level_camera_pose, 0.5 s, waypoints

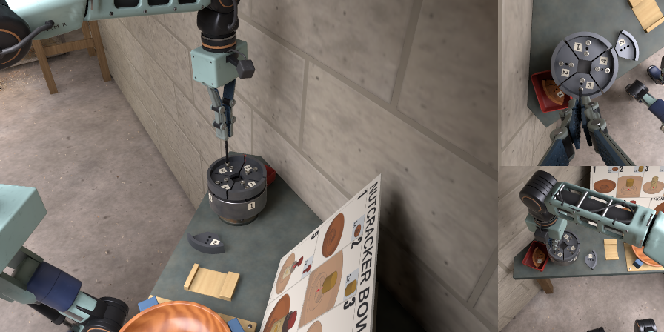R -58 477 720, 0 100 0, -61 0 -79, 4. Base. Camera 674, -1 62 78, 100 1 0
R485619430500600500439500421004 B500500500

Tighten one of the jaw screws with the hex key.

R485619430499600500547500412000
